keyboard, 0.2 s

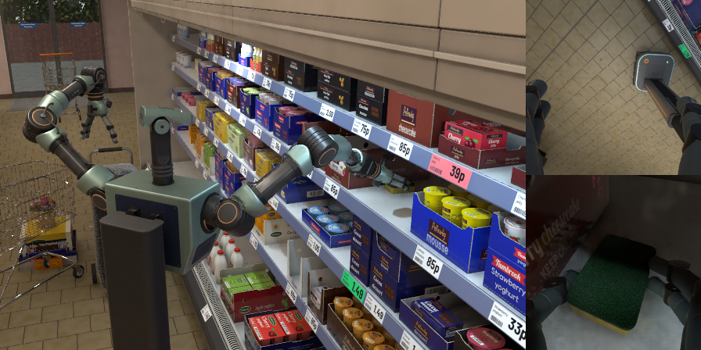R 496 689 1936, 70 50 51, 62 -6 -78, 70, tips 0 -44 146, 12 43 147, -12 43 147. L -628 541 2062, 0 100 0, 89 0 -45, 126, tips 0 75 145, 12 -74 147, -12 -74 147. Camera 2062, 0 32 95, 100 0 0

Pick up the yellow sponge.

R> f1 w1 x13 index 0 -8 0 middle 0 -8 0
